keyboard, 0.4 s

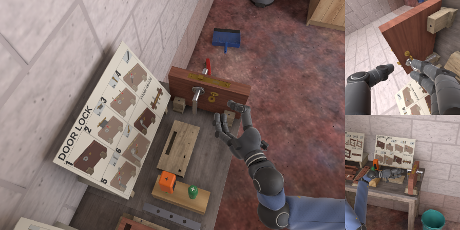R 146 766 406, -31 20 93, -46 83 -33, 39, tips 0 -32 176, 15 30 178, -15 30 178. Base. Camera 1769, -4 89 46, 100 5 0

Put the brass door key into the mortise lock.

-
